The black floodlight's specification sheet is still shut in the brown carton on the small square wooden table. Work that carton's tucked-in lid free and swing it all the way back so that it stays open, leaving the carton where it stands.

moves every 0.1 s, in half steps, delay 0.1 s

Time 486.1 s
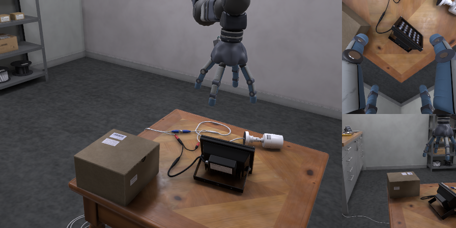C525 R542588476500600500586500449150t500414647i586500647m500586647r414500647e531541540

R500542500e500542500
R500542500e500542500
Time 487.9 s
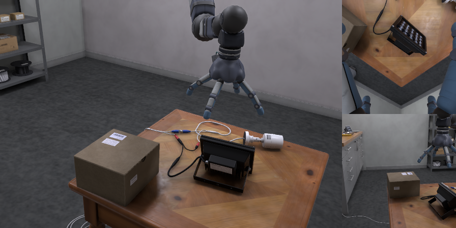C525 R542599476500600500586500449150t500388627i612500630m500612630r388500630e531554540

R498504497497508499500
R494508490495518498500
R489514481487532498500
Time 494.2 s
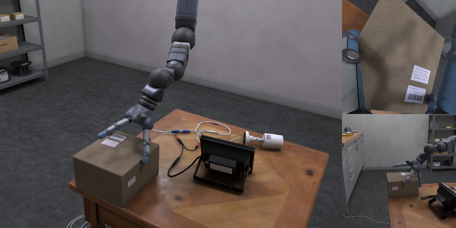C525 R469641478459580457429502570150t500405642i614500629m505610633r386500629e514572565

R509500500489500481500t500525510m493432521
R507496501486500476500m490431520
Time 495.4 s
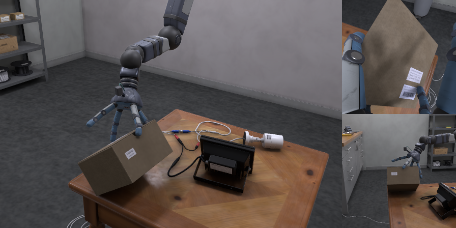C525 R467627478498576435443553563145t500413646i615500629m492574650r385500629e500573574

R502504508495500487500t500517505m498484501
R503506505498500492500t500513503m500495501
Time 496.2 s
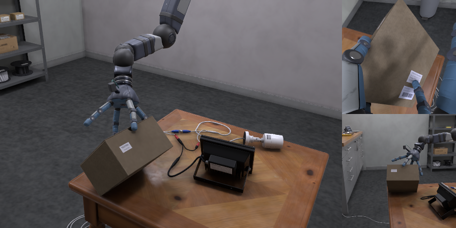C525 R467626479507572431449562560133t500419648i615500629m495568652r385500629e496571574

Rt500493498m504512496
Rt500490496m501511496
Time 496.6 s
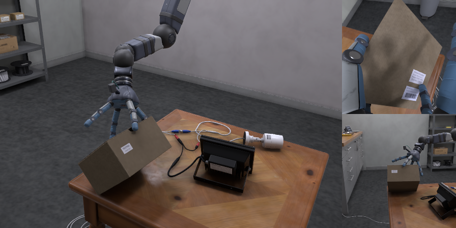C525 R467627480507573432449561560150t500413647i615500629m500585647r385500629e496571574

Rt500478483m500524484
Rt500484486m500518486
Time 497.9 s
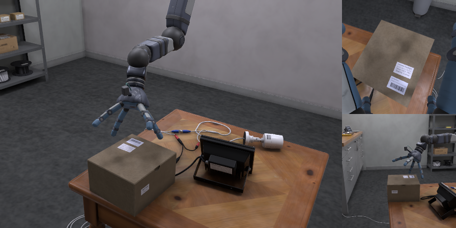C525 R474627476492579439442546567150t500388627i615500629m500612630r385500629e505574573

R531526481517508531500
R524534486517506531500
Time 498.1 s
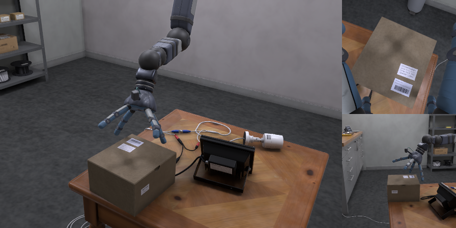C525 R477628473482582445439535571150t500388627i615500629m500612630r385500629e510573571

R515534490518506529500
R510534492516506525500
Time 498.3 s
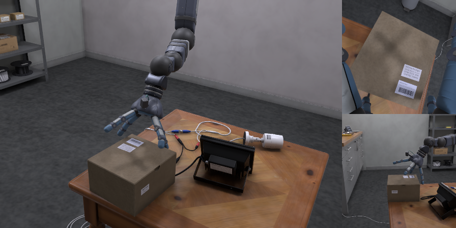C525 R480632472472582451437523574150t500388627i615500629m500612630r385500629e515572566

R506534494513506523500
R504532495511504519500
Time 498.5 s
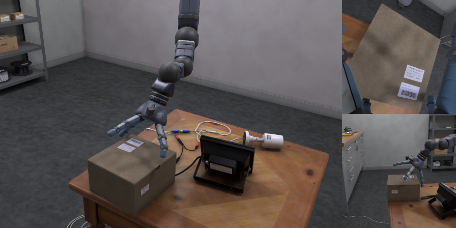C525 R480635471464582456437513577150t500388627i615500629m500612630r385500629e518570560

R502528495509504516500
R501520497506502510500
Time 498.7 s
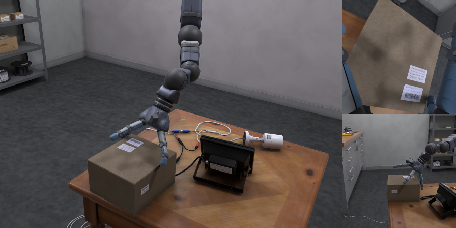C525 R481638471458581459438507578150t500388627i615500629m500612630r385500629e520567555

R500512500503502505500t500499500m500503498
hold
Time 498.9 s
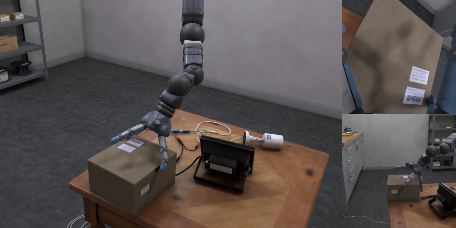C525 R481641470453580463438501579150t500388627i615500629m500612630r385500629e521564551

R500504500500500500500m499503498
hold
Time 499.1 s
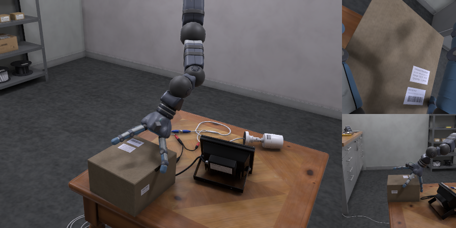C525 R481642471452580463439500579150t500387627i615500629m501613629r385500629e521564550

R500500500500500500500
hold
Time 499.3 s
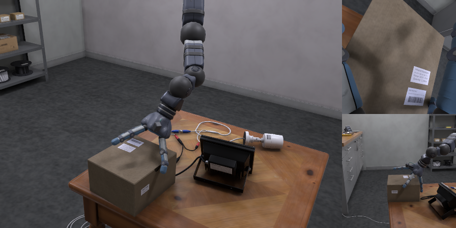C525 R481642471452580463439499579150t500387627i615500629m500615628r385500629e521564550

Rm500499501
Rt500503502m500496503
Rt500510509m500488510
Rt500520515m500479515
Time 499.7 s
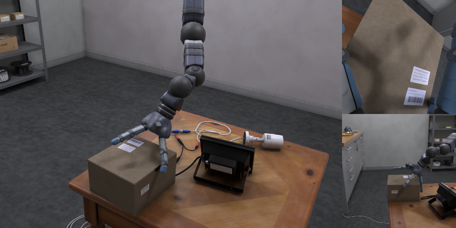C525 R481642471452580463439499579150t500387628i615500629m500615628r385500629e521564550

Rt500524516m500474516
Rm499477513
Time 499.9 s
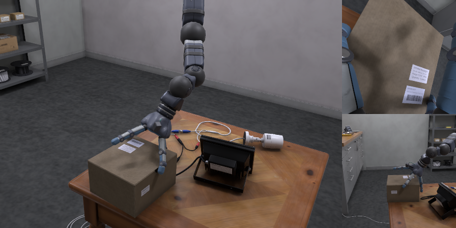C525 R481642471452580464439499579150t500395635i615500629m501609633r385500629e521564550

Rt500516509
Rt500517509m498473515
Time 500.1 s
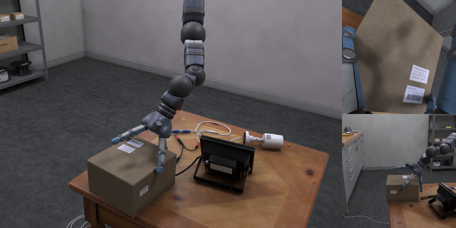C525 R481641470452580463439499579150t500399638i615500629m502609634r385500629e521563550

Rt500519510m498468517
Rt500521510m498465517
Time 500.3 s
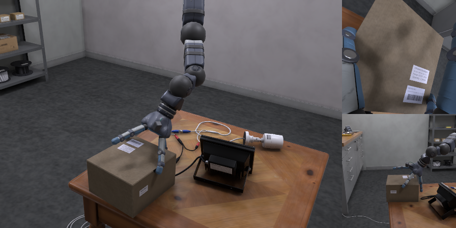C525 R481641470452580463439500579150t500400639i615500629m502609633r385500629e521564550

Rt500527511i496500503m498456519r504500503
Rt500536512i494500505m498442520r506500505
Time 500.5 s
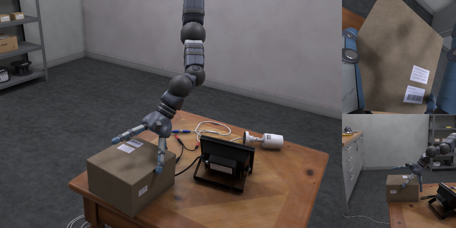C525 R481641470452580463439500579150t500401640i615500629m502609633r385500629e521564550

Rt500542512i494500505m498434519r506500505
Ri494500505m497435519r506500505
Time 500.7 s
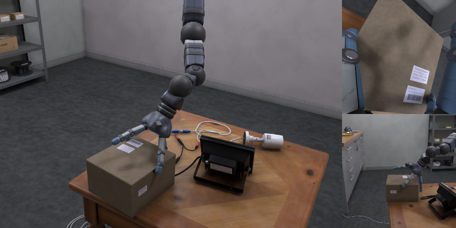C525 R481641470452579463439500579150t500403641i612500631m503608634r388500631e521564550

Ri494500505m496435519r506500505
Rt500539511i493500505r507500505
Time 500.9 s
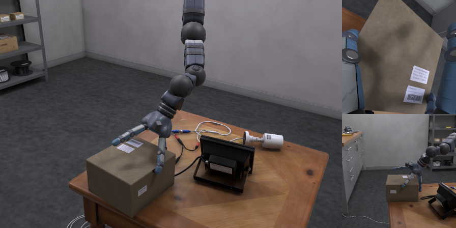C525 R481641470452579463439499579150t500404641i608500634m503608634r392500634e522563550

Ri493500504r507500504
Ri493500504r507500504
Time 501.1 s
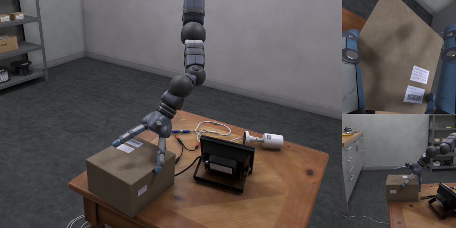C525 R481641470452579463439499579150t500404641i605500637m503608634r395500637e522563550

Ri493500504m495435518r507500504
R498508508i493500504r507500504
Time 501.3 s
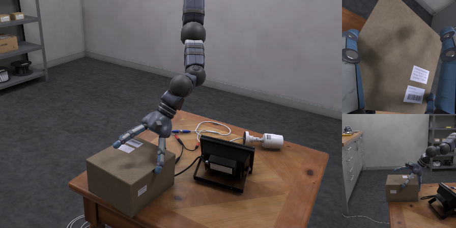C525 R481641470452579463439499579150t500404641i601500639m503608634r399500639e522563550

R496506509i493500504
R489506513500496500500i494500503m495435518r507500504
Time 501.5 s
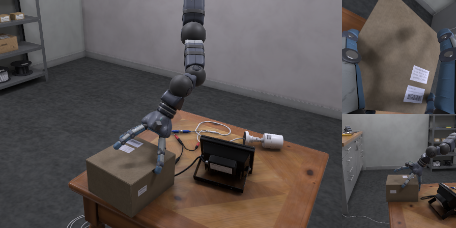C525 R481641470452580463439499579150t500404641i596500642m503607634r400500640e522564550

R483504519500494500500
R479504523499492498500
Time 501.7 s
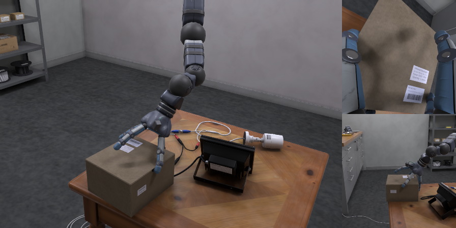C525 R480641471452580463438499578150t500404641i592500644m503607635r400500640e521564551

R474504523499490498500
R472504524500490500500
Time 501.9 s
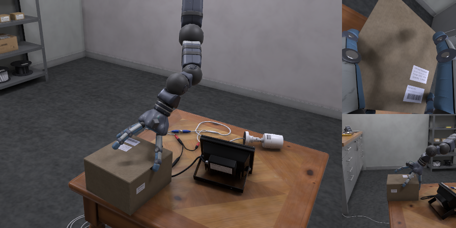C525 R478640473453580462436499577150t500404641i591500645m503607635r401500640e520567555

R474504523499490498500
R475506525499490498500
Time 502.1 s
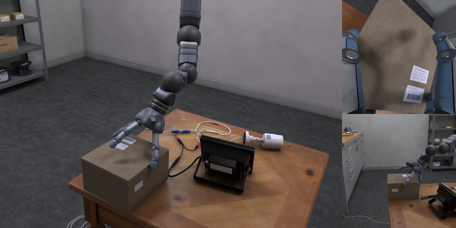C525 R475640475454580460433498574150t500404641i591500645m502607635r401500640e518569559

R475506525500490500500
R476506523499492498500
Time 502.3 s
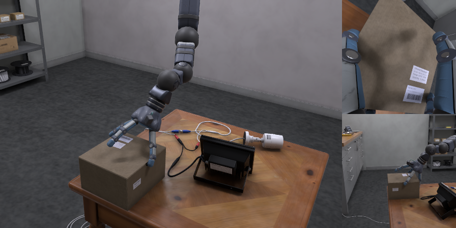C525 R473640477456580459430499572150t500404641i591500645m502607635r401500640e517571562

R478508522499492498500
R484510516t501538511i499500500m495434518
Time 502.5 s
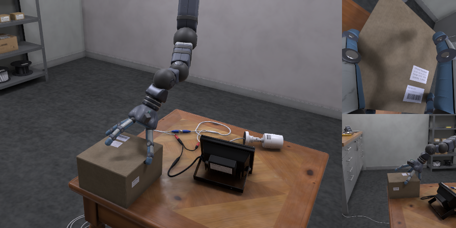C525 R470640479457580457428499569150t500404641i591500645m502607635r401500640e515572566

R492512511
R495512507499498498500
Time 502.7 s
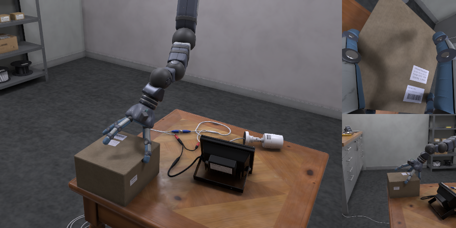C525 R469640480458580456427499568150t500404641i590500645m503607635r401500640e515573567

R498512508
R499512507
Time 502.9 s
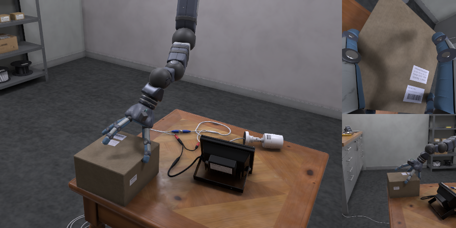C525 R468641480458580456426499568150t500404641i589500645m503607635r401500640e514573568

hold
hold
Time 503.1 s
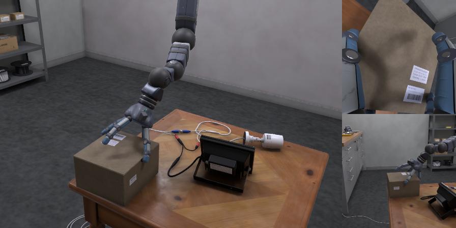C525 R468641480459580456426499567150t500404641i589500645m503607635r401500640e514573568

R500512504504500495500t501538511m493434518
R502512503507500492500
R504512503510500485500
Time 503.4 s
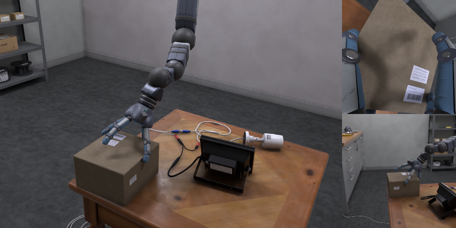C525 R468641480459580457426499567150t500404641i589500645m503607635r401500641e514573567

R506512503511500483500
R507510501511500483500t501538511m493433518r506500503
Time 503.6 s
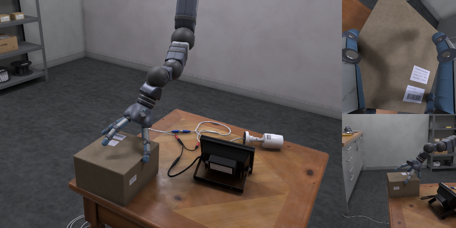C525 R468641480462583459426499567150t500404641i589500645m503607634r403500642e513572566

R508508502508500482500
R507506501502500483500
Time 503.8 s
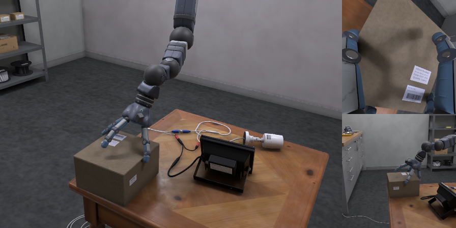C525 R469641480466587463426500567150t500404641i589500645m503607634r406500643e512571563

R506506503498502485500t501537511m492432518r503500501
R506506503495502487500t501537511
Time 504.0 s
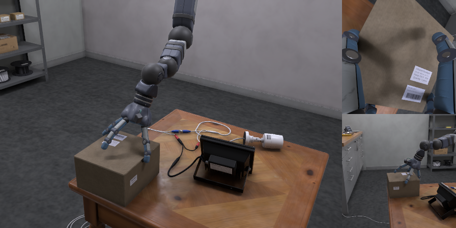C525 R469641480470589465426501567150t500404641i589500645m503607634r408500644e511570562

Rt501537511
Rt501537511
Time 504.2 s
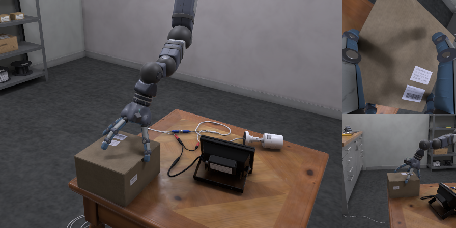C525 R469640480471589466427502568150t500404641i589500645m503607634r410500645e511570562

R504510503496500493500t502537511
Rt502537511
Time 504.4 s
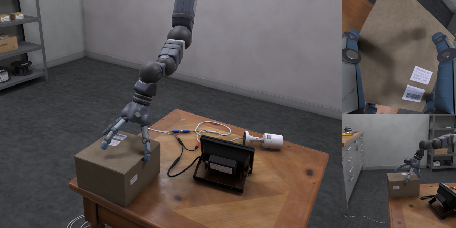C525 R469640480472589466427503568150t500404641i589500645m503607634r410500645e511570562

Rt502537511
Rt502537511
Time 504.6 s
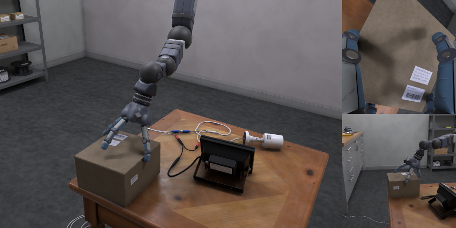C525 R469640480471590466426502568150t500404641i589500645m503607635r410500645e511570562

R505510504493500495500t502537511m492431518
R505510504487500498500t502537511
R506512503486500499500t502537511
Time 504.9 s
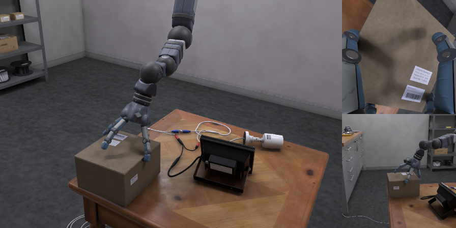C525 R469640480471589466426502568150t500404641i589500645m503607635r410500645e511570562

R505512502483502498500t502537511
R505512502483502498500t502537511m491431518
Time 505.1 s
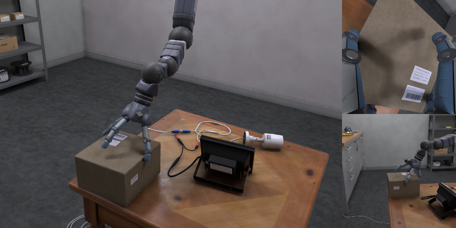C525 R470640480469587463426503567150t500404641i589500645m503607634r409500644e512571564

R506510503482500496500t502536511
R506508503481500495500t502536510m489430517
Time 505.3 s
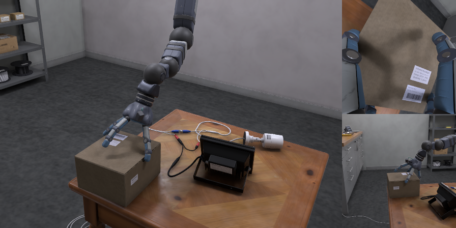C525 R470640480467586460426503568150t500404642i589500645m504607634r408501644e512572565

R505506504478502494500t502536510
Rt502536510
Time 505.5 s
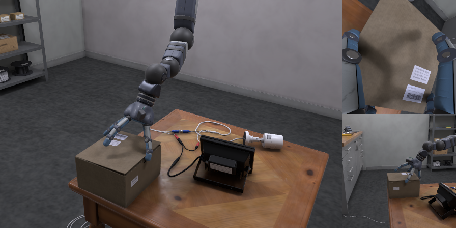C525 R470639480467584457426505567150t500404642i589500645m504607635r407502643e513573568

Rt502536510
Rt502536510
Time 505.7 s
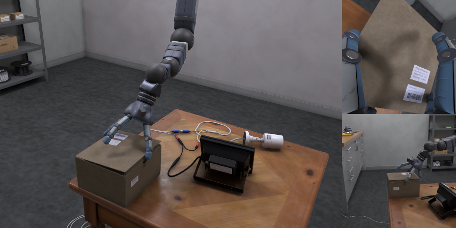C525 R470639480466582454426507567150t500405642i589500645m504607635r405503642e513573569

Rt502535510
Rt502535510m488430517
Rt502535510
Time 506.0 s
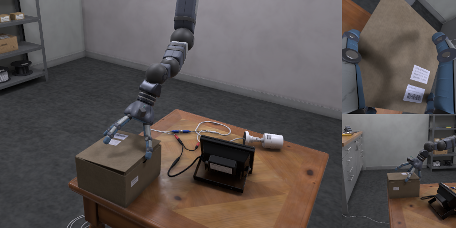C525 R470639479466582454426507567150t500405642i589500645m504607635r405503642e513573570

R505512504488502491500t502535510
R505510504485502490500t503535510m488429517
R505510504485502490500t503535510r506497503
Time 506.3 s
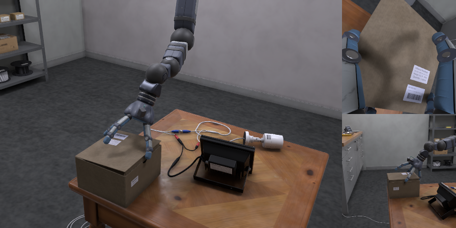C525 R470639479466582453426508567150t500405642i589500645m504607635r405503642e513574570

R505508504483502489500t503535511m487429517
R505506504483502489500t503535511r506496503
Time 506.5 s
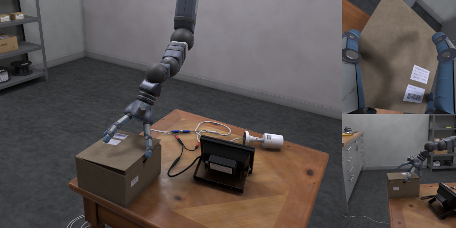C525 R470638479466581451426510567150t500405642i589500645m504607635r404504642e513574571

R505508504484502488500t503535510
R504510503486502487500t503535510r506496503
